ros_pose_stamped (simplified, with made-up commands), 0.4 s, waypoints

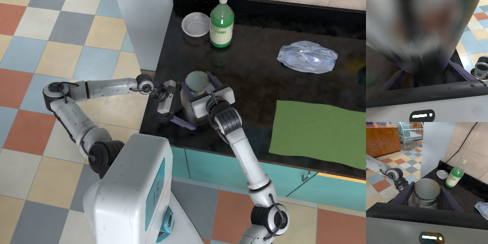R 420 334 298, 15 84 -51, 99 -17 1, 82. L 406 337 48, 49 -50 -71, -71 -71 0, 122. Camera 128 -137 1279, 16 35 -92, 83 -55 -6
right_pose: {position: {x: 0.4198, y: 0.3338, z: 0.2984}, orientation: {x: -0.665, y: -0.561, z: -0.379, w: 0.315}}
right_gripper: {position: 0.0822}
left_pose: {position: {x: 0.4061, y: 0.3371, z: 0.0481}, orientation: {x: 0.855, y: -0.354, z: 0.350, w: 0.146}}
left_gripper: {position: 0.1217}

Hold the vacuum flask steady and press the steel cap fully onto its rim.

right_pose: {position: {x: 0.4208, y: 0.3344, z: 0.2767}, orientation: {x: -0.672, y: -0.565, z: -0.366, w: 0.308}}
right_gripper: {position: 0.0724}
left_pose: {position: {x: 0.4060, y: 0.3375, z: 0.0496}, orientation: {x: 0.854, y: -0.354, z: 0.352, w: 0.145}}
left_gripper: {position: 0.1114}
